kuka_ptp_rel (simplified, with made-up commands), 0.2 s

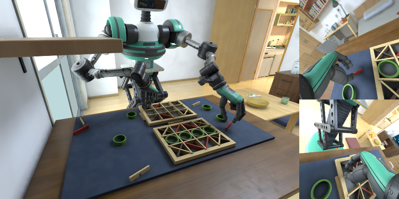R joints 43 45 -44 103 88 -96 -84, 393 -159 48, 5 -6 -100, -61 79 -8, 10, tips 15 33 124, 23 57 125, 6 60 124, -10 40 66, -22 39 60. L joints 78 20 -83 67 29 -69 79, 681 98 62, 11 4 -99, -93 -34 -12, 20, tips 15 -30 124, 24 -64 126, 7 -64 126, -10 -40 66, -22 -39 59. Torso joints 232. Base. Camera 1019 -441 384, -83 40 -40, 44 90 -1

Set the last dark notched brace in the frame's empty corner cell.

R: PTP_REL {A1 0.14, A2 0.21, A3 0.24, A4 0.43, A5 0.33, A6 -0.28, A7 0.34}
R: GRIP(13.8)
R: SET_index({index_x 0.6, index_y 2.1, index_z -0.6})
L: GRIP(19.6)
